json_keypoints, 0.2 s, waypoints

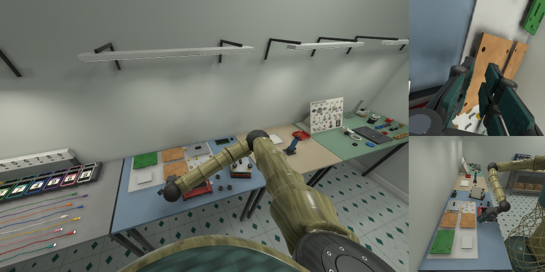R 668 6 62, 76 -2 -65, 65 -2 76, 18. Base. Camera 131 -28 830, 73 -25 -64, -32 -95 0
{"arm": {"points": [576.3, 8.5, 140.0, 655.3, 5.9, 47.8, 679.8, 5.3, 76.5]}, "base": [0.0, 0.0, 0.000]}

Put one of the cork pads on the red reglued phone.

{"arm": {"points": [575.3, 10.2, 133.9, 655.3, 7.9, 42.5, 679.5, 7.3, 71.5]}}
